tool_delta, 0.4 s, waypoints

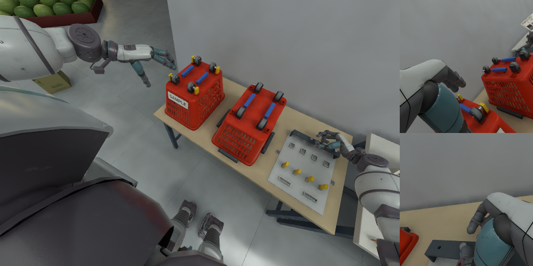R 723 745 375, -63 63 45, 59 0 81, 15, tips 24 34 133, 26 83 135, 9 54 93. L -179 392 517, 40 91 14, -85 42 -32, 119, tips 21 14 152, 30 -130 154, 6 -130 154. Base. Camera 809, 0 87 49, 100 0 0

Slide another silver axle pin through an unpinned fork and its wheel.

R495502530500501499501t500500500i500499500m500500500 L500500500m500500500
